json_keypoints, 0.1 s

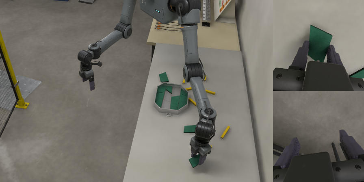R 492 -100 60, 0 0 -100, 0 -100 0, 94. L 320 721 71, 0 0 -100, -2 -100 0, 44. Base. Camera 1084 1291 1301, -43 -62 -66, -82 57 1
{"right": {"points": [491.6, -100.5, 179.5, 491.7, -43.5, 59.6, 491.6, -157.5, 59.5]}, "left": {"points": [319.4, 721.0, 190.9, 318.8, 689.3, 70.8, 320.2, 753.3, 71.0]}, "base": [0.0, 0.0, 0.000]}

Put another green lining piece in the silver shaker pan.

{"right": {"points": [490.8, -100.8, 179.3, 490.8, -43.8, 59.3, 490.8, -157.8, 59.3]}, "left": {"points": [318.8, 720.7, 190.7, 318.2, 693.9, 70.6, 319.4, 748.2, 70.8]}, "base": [-13.2, -6.5, 0.000]}
